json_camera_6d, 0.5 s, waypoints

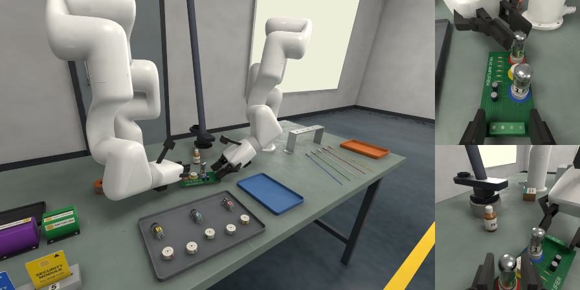R -132 81 754, 46 -7 89, 87 23 -43, 31. L 7 94 804, -80 60 -2, -30 -38 87, 49. Camera 433, 4 -92 -38
{"right": {"position": [-0.132, 0.081, 0.754], "rotation": [0.177, -0.970, -0.169, 0.871, 0.234, -0.431], "gripper": 0.031}, "left": {"position": [0.007, 0.094, 0.804], "rotation": [-0.514, -0.708, -0.484, -0.302, -0.378, 0.875], "gripper": 0.049}}

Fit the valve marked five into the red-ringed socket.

{"right": {"position": [-0.133, 0.075, 0.747], "rotation": [0.177, -0.970, -0.169, 0.871, 0.234, -0.431], "gripper": 0.032}, "left": {"position": [0.012, 0.084, 0.801], "rotation": [-0.516, -0.708, -0.483, -0.302, -0.377, 0.875], "gripper": 0.056}}
